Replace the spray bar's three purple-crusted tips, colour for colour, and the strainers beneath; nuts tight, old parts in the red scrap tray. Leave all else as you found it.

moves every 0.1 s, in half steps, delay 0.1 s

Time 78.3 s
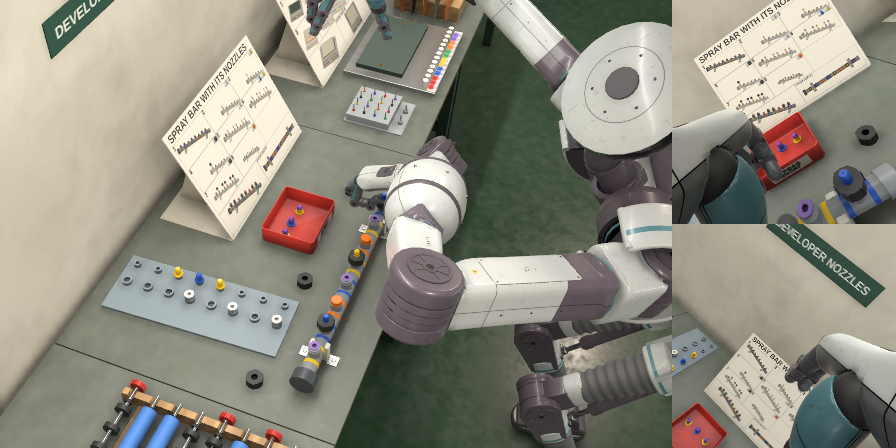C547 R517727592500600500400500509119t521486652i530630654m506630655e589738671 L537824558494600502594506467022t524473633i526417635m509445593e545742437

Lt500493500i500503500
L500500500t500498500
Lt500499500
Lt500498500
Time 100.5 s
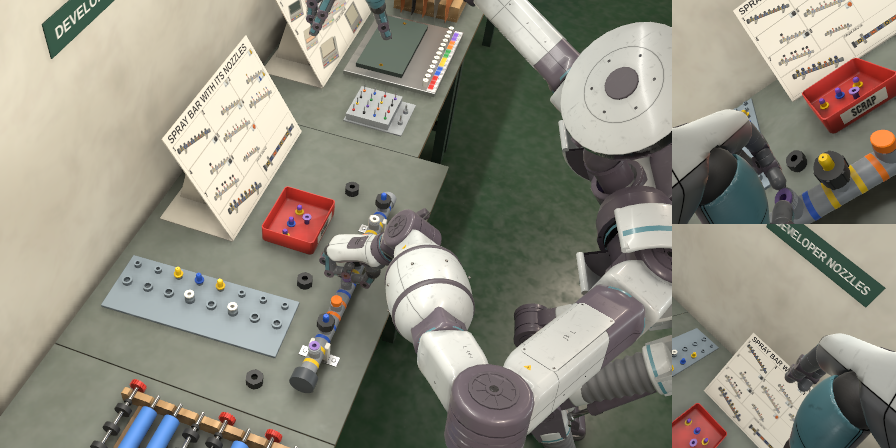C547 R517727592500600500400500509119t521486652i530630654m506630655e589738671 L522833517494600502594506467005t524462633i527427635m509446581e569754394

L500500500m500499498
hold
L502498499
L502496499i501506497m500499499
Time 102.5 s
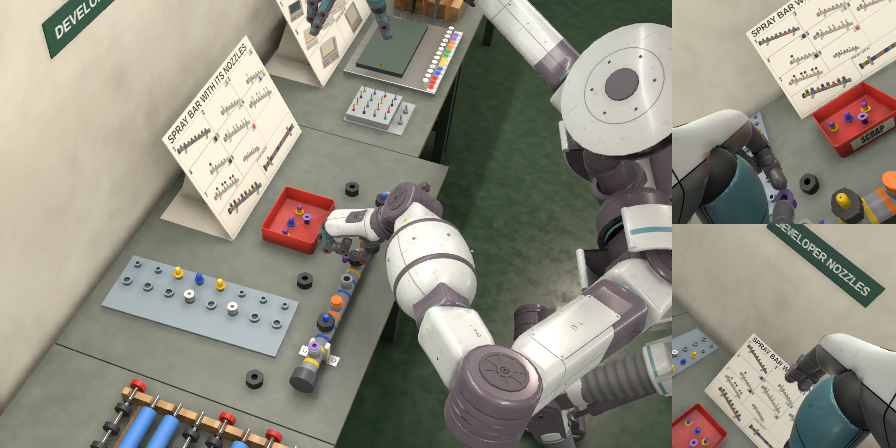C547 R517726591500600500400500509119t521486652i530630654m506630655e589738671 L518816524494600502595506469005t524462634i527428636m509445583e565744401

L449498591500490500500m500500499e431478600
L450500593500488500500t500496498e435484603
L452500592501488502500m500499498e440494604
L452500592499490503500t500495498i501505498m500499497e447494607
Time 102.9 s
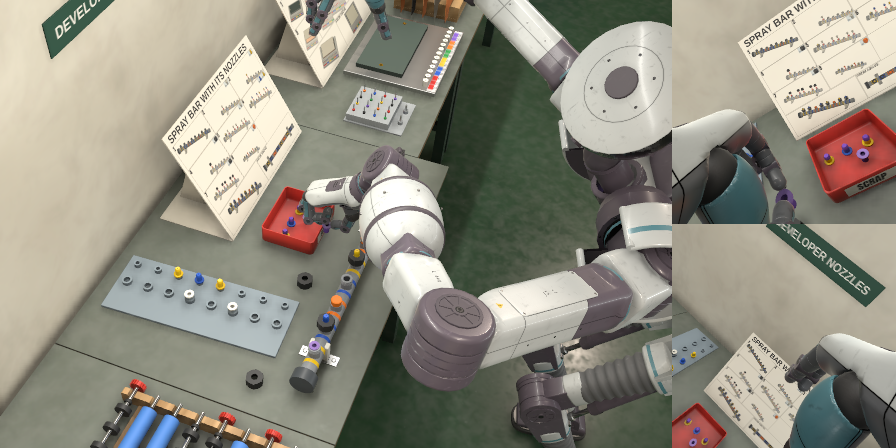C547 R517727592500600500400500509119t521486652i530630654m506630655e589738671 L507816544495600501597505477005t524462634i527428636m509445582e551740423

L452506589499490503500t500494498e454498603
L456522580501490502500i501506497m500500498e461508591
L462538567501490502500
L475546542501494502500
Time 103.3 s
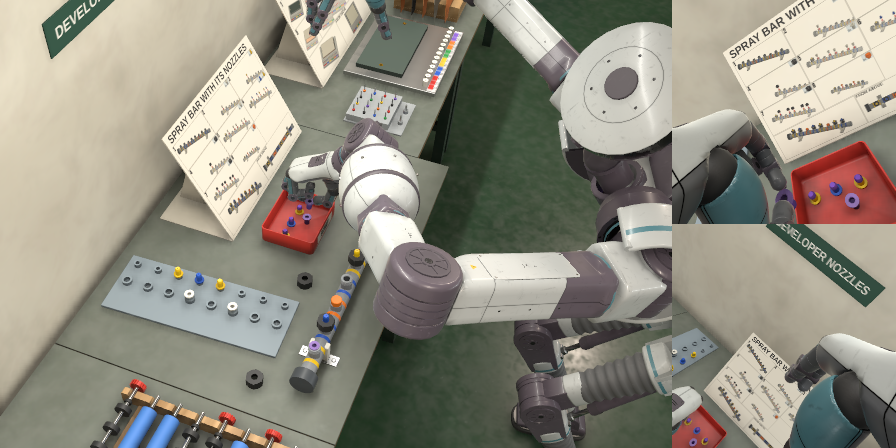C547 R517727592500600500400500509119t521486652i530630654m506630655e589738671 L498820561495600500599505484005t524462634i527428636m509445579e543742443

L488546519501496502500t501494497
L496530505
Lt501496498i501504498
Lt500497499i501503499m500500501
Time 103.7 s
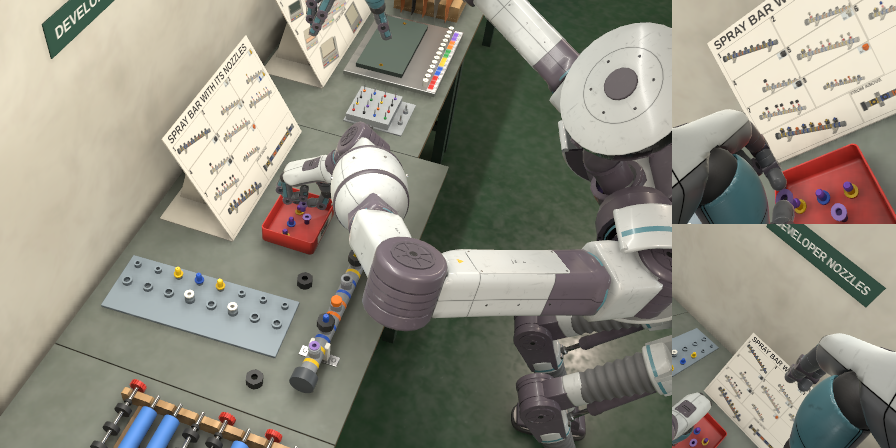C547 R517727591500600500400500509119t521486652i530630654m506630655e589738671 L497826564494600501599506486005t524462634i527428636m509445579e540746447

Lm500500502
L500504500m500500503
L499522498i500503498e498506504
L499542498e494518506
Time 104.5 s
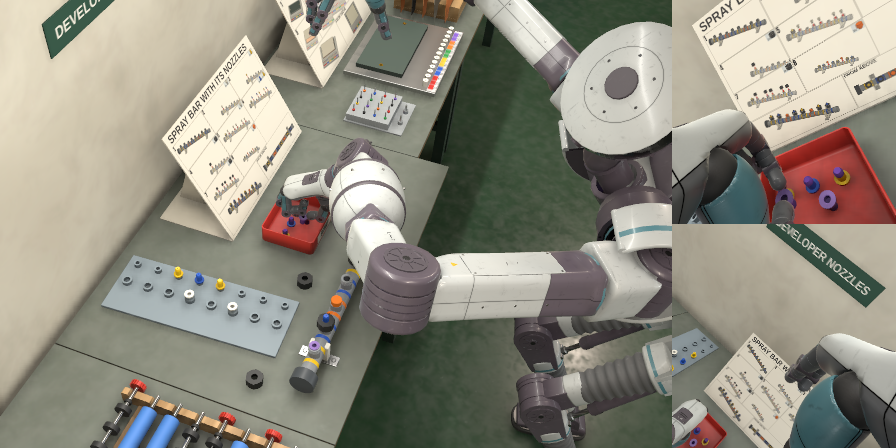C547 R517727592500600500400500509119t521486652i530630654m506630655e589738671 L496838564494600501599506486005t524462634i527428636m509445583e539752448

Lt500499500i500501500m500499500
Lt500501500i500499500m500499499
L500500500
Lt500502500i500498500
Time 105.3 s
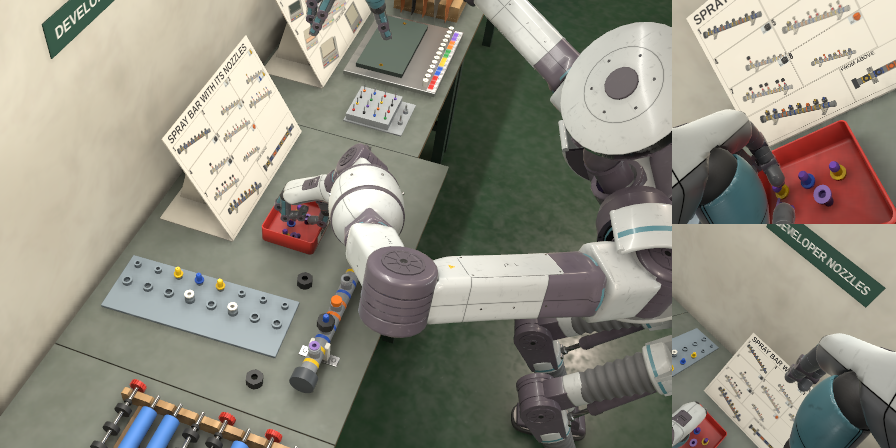C547 R517727592500600500400500509119t521486652i530630654m506630655e589738671 L497840564494600501599506486010t524464634i526422636m509445588e539753448

L500468500
L499438498m500500503e508464490
L500414496500504500500e515450486
L494406487500506500500e519450474
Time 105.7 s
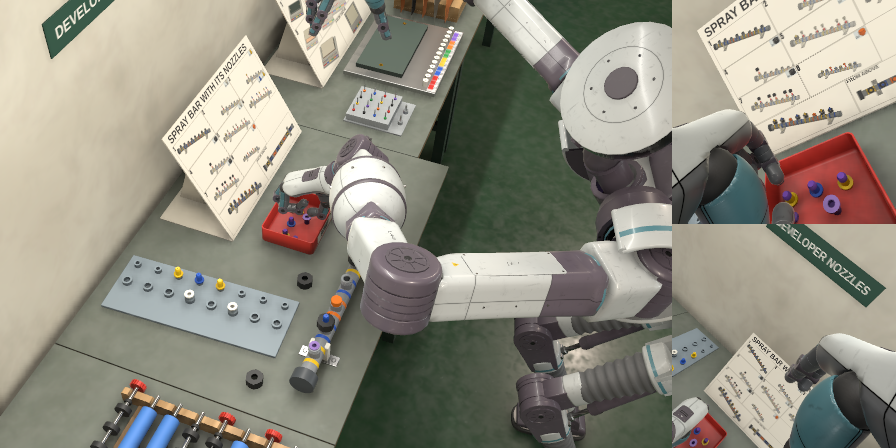C547 R517727592500600500400500509119t521486652i530630654m506630655e589738671 L496829563494600501599506485012t524465633i526420636m509445593e540747446

L480418461500506500500e524464452
L463440434500506500500e530474431
L450472413500508500500e530496424
L446490407500508500500e531510419
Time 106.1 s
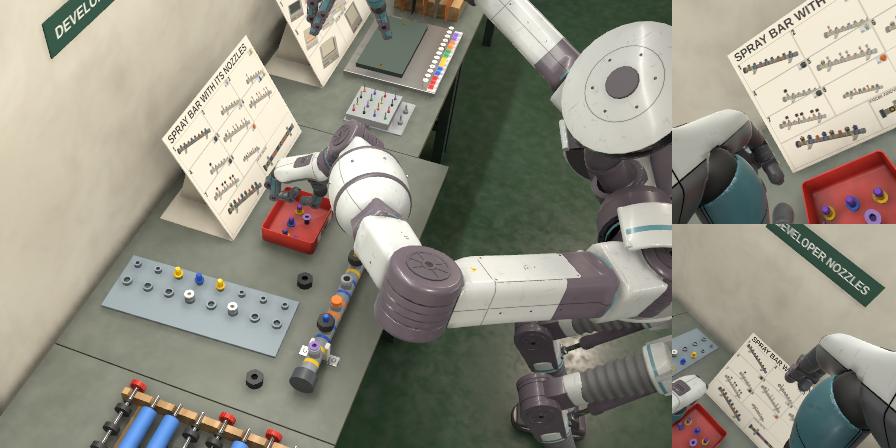C547 R517727592500600500400500509119t521486652i530630654m506630655e589738671 L489816551493600501598507480012t524465633i526420636m509445593e546741434

L444500403500506500500e532516420
L445500402500506500500e535516424
L446498404500506500500e534514431
L445500405500506500500e533514439
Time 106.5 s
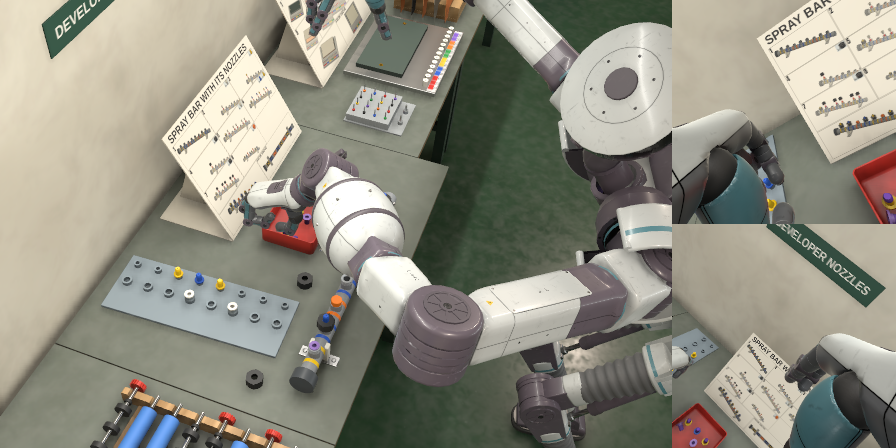C547 R517727592500600500400500509119t521486652i530630654m506630655e589738671 L477816531494600501597506475012t524465633i526420636m509445593e553745418

L445504405500506500500e531516445
L446514407500506500500e529522449
L452538417500506500500e523530457
L462564432500506500500e512538471
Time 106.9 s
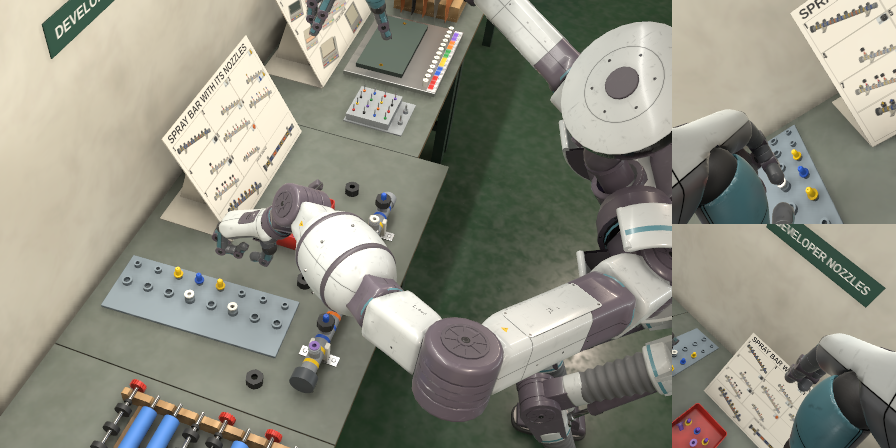C547 R517727591500600500400500509119t521486652i530630654m506630655e589738671 L466819512494600501595506471012t524465633i526420636m509445593e559749407

L473586453500506500500e508544479
L482588471501506502500e501544487
L489574479e498534494
L493552485500502500500
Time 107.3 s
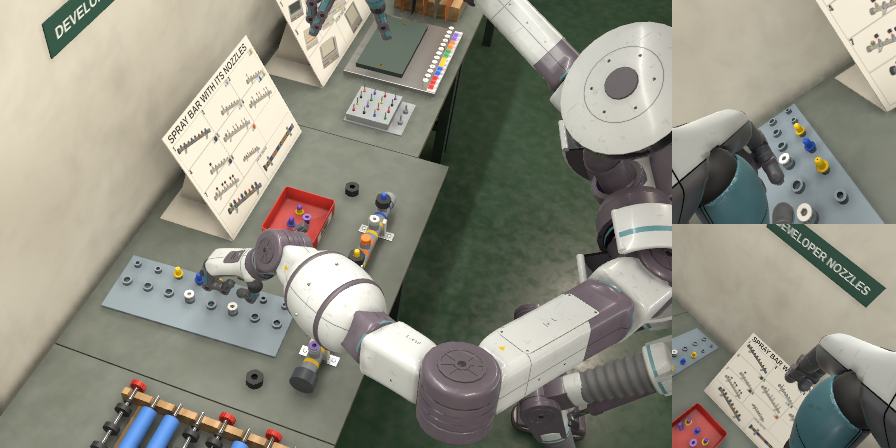C547 R516727592500600500400500509119t521486652i530630654m506630655e589738671 L462836504494600502594506467012t524465633i526420636m509445593e559757404

L497528492
hold
hold
hold
L502516511
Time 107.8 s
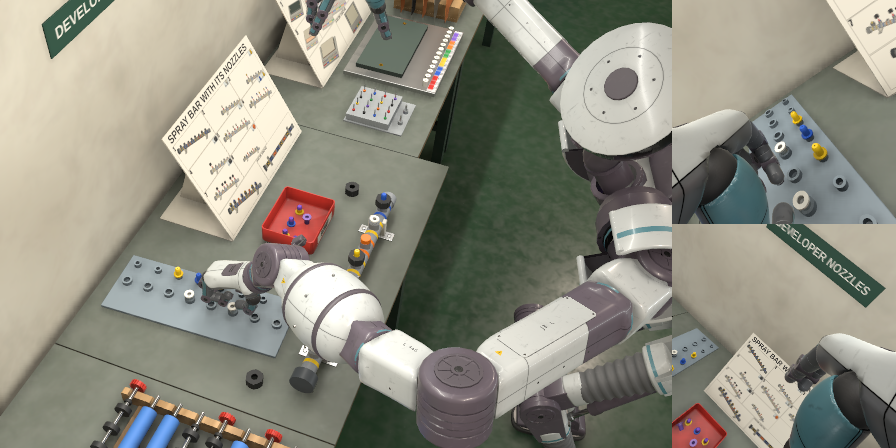C547 R517727592500600500400500509119t521486652i530630654m506630655e589738671 L461840503494600502594506466012t524465633i526420636m509445593e559759404

L505530518
L504532514
L502522503
hold
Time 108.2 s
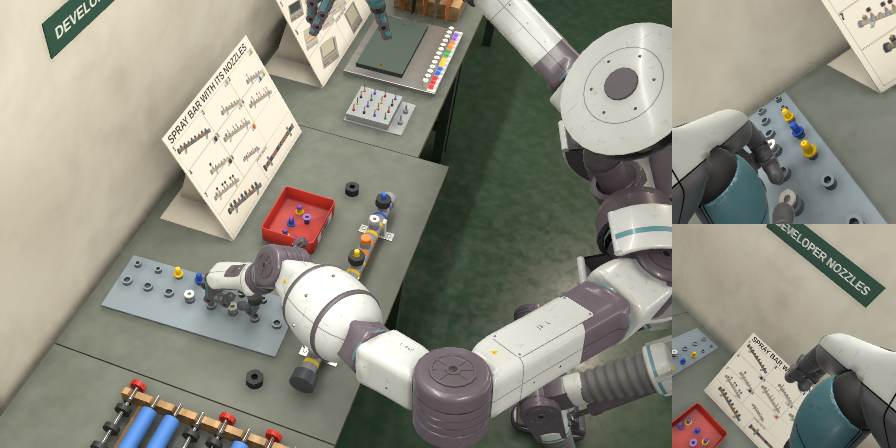C547 R517727592500600500400500509119t521486652i530630654m506630655e589738671 L462845505495600502594506466012t524465633i526420636m509445593e558762406

hold
L500500500
Lt500497501i500504500
Lt500495501i500505500
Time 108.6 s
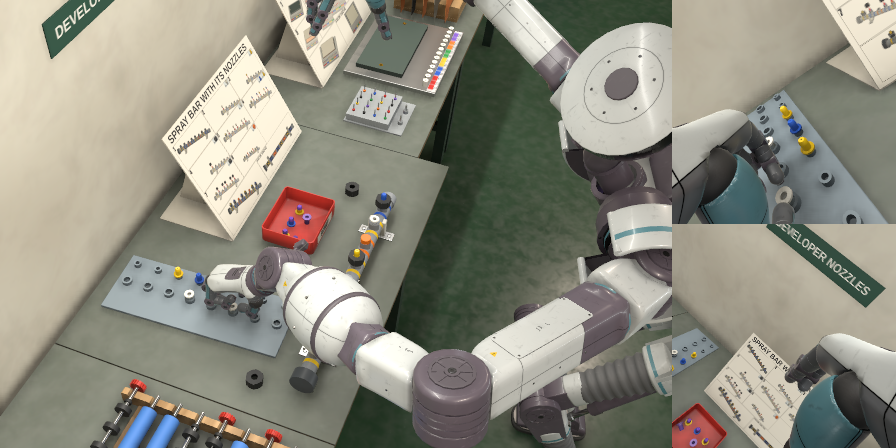C547 R517727592500600500400500509119t521486652i530630654m506630655e589738671 L462846505494600502594506466012t524465633i526420636m509445593e558763406

Lt500496500i500506499
Lt500497500i501506500
Lt500498500i501505500
Lt500502500i500501500
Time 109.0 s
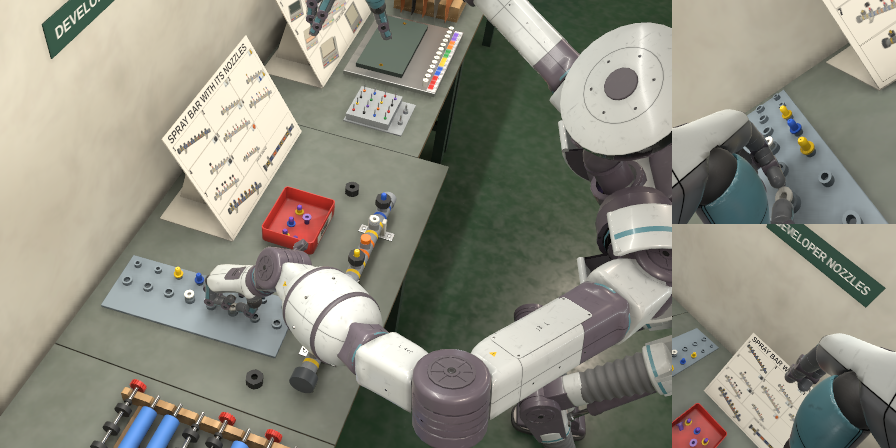C547 R517727592500600500400500509119t521486652i530630654m506630655e589738671 L462846505494600502594506466004t524460634i527426636m509445593e558763406

Lt500499498i500502498m500500499
Lt501497497i501503497m500501496
Lt501496498i501504498
Lm500500496
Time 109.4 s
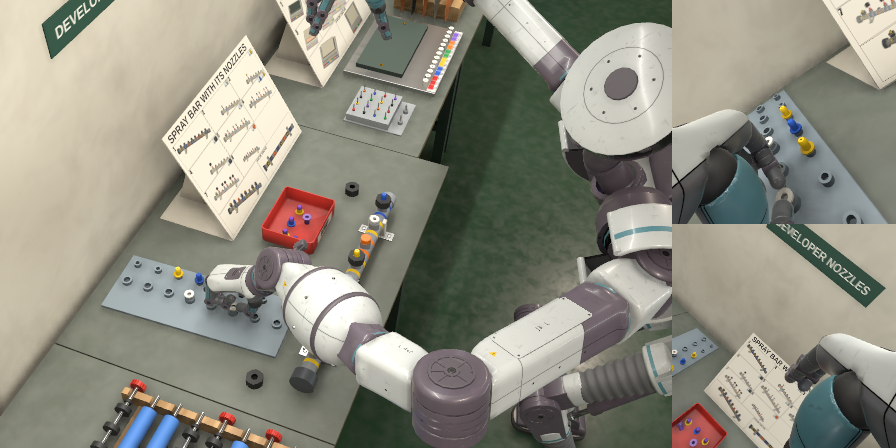C547 R517727592500600500400500509119t521486652i530630654m506630655e589738671 L462846505494600502594506466004t525461633i527427635m509446590e558763406

Lt500494498i501506498m500500496
Lm500500496
Lm500500496
hold
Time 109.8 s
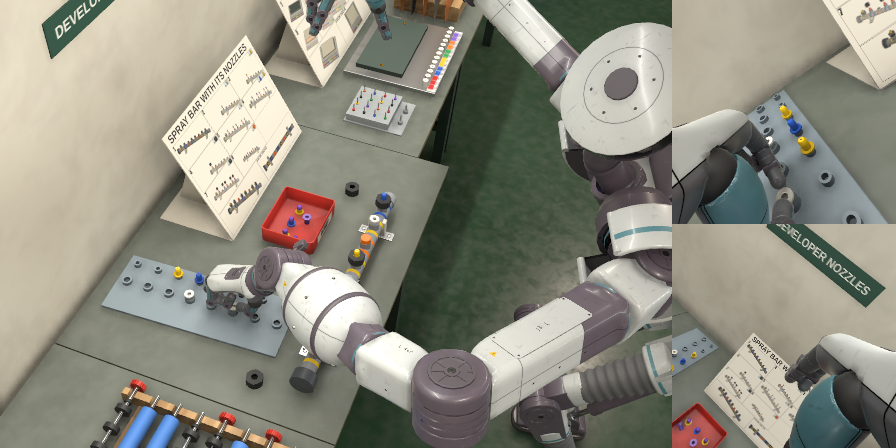C547 R517727592500600500400500509119t521486652i530630654m506630655e589738671 L462846505494600502594506466004t525461633i527427636m509446585e558763406

Lm500500496
L500496500
L500488500m500500496
L501476502
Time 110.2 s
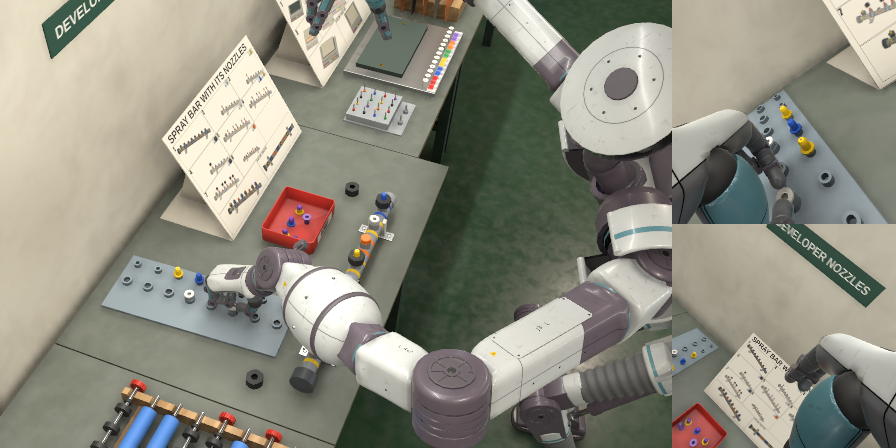C547 R517727592500600500400500509119t521486652i530630654m506630655e589738671 L462845505494600502594506466004t525461633i527427636m509446581e558762406

L501468502m500499498e505480497
L500454500e504472500
L500432500e510466494
L504414500e510460494
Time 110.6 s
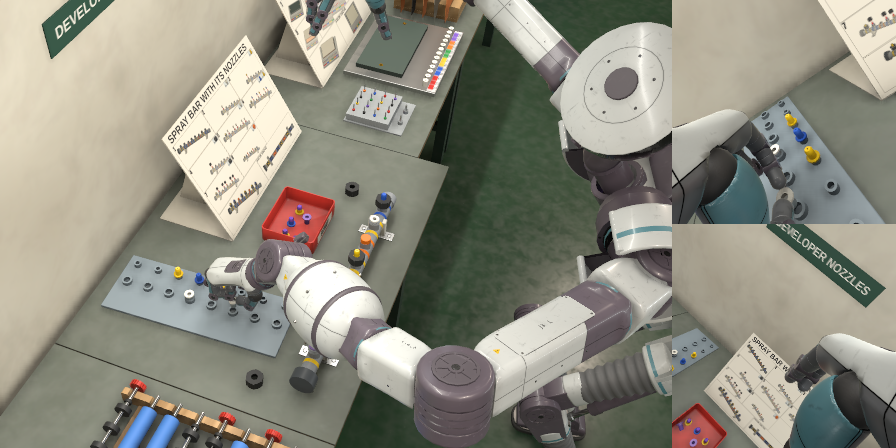C547 R517727592500600500400500509119t521486652i530630654m506630655e589738671 L462837505494600502594506466005t525461633i527427636m509445579e559757405

L511404502e517458489
L532412506e521462484
L566440510e527470476
L590466514500500500500e530480472
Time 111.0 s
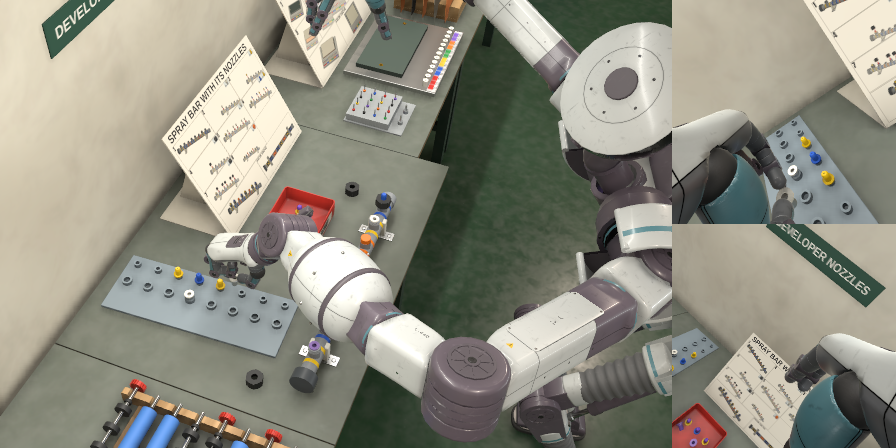C547 R517727592500600500400500509119t521486652i530630654m506630655e589738671 L467819506494600502594506466005t525461633i527427636m509445579e563749401

L602486516e530490469
L605500516e526496474
L605502516e526496474
L606504518e522498479
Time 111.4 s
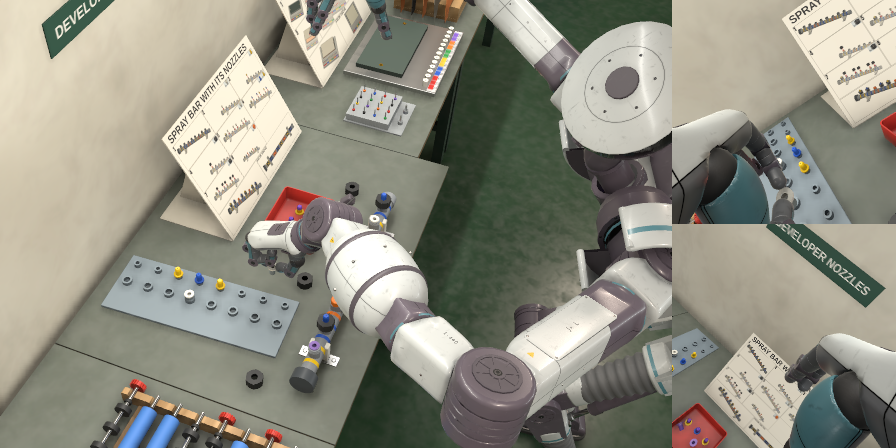C547 R517727591500600500400500509119t521486652i530630654m506630655e589738671 L489816509493600502594507466005t525461633i527427636m509445579e570748395

L606502518e520494483
L603504517e516494485
L598508516
L580518514
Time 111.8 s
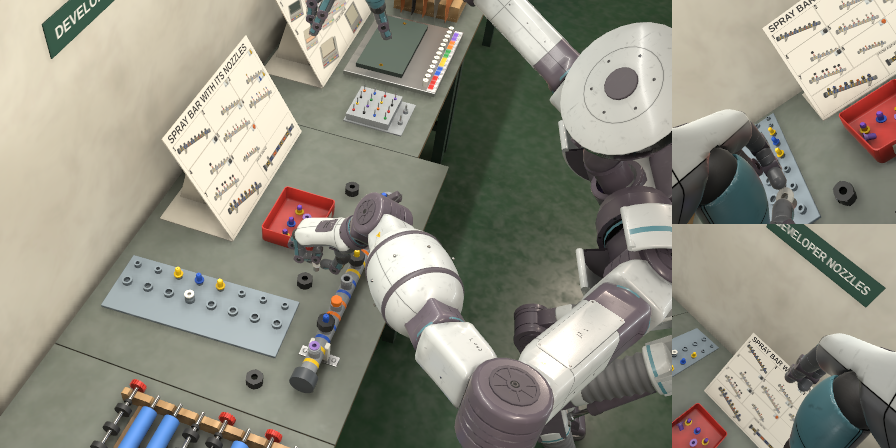C547 R517727592500600500400500509119t521486652i530630654m506630655e589738671 L511816512493600502594508466005t525461633i527427636m509445579e574747391

L553532509
L527532505
L508518502
hold
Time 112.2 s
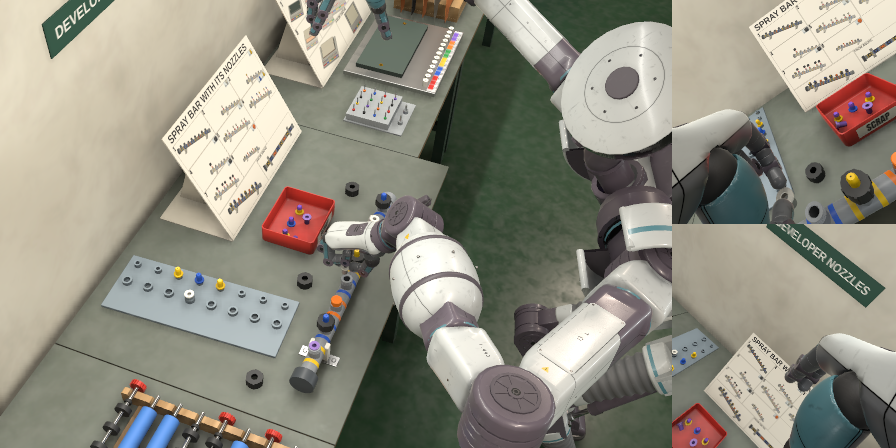C547 R517727592500600500400500509119t521486652i530630654m506630655e589738671 L521821514493600502594507466005t525461633i527427636m509445579e573750391

hold
L503514508503500493500e494500506
L502528515505500490500e488508510
L501532513e488510507
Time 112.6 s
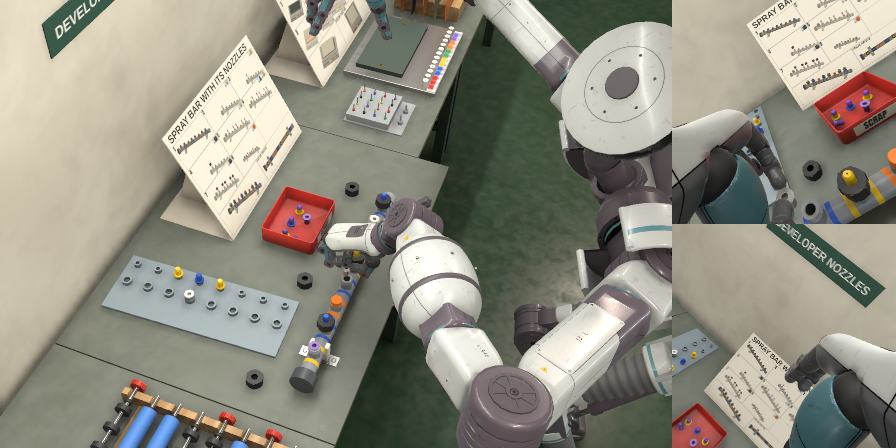C547 R517727592500600500400500509119t521486652i530630654m506630655e589738671 L521823515497600503594504466005t525461633i527427636m509445579e572751392

L502526506
L502520503
L500514500
L500516500
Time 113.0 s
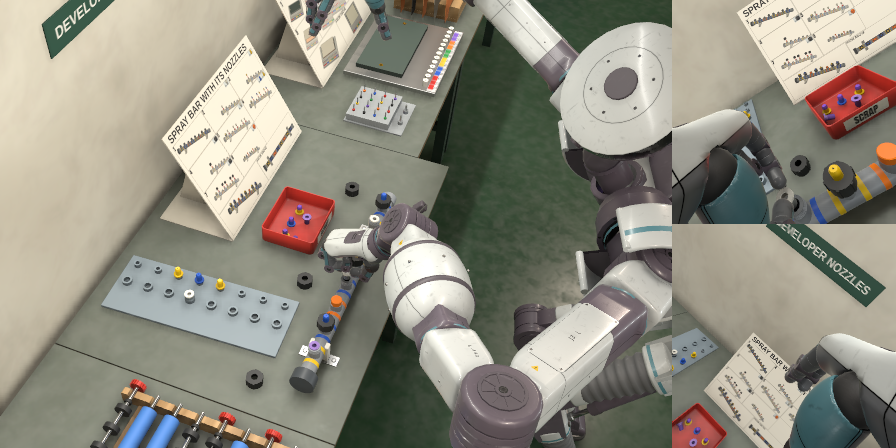C547 R517727592500600500400500509119t521486652i530630654m506630655e589738671 L522828517498600504594503466005t525461633i527427636m509445579e570753393

L500518500
L500518500
L500514500
L500510500
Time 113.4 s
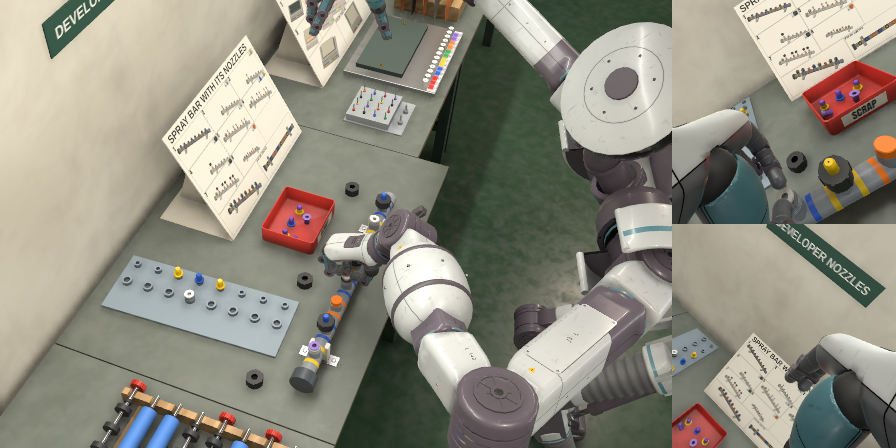C547 R517727592500600500400500509119t521486652i530630654m506630655e589738671 L522832517498600504594503466005t525461633i527427636m509445579e570755393

L500506500t500496499i501505497
Lt500499500i500502499
Lt500501500i500499500
hold
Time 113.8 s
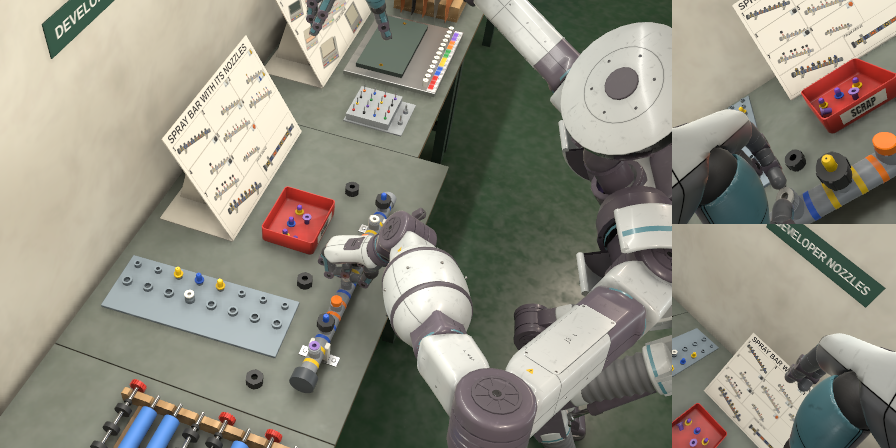C547 R517727592500600500400500509119t521486652i530630654m506630655e589738671 L522833517498600504594503466005t524461633i527427636m509445579e570755393

Lt500502500i500498500
hold
Lt500505500i499496500
Lt500507501i499493500m500501504
Li499495500m500501508
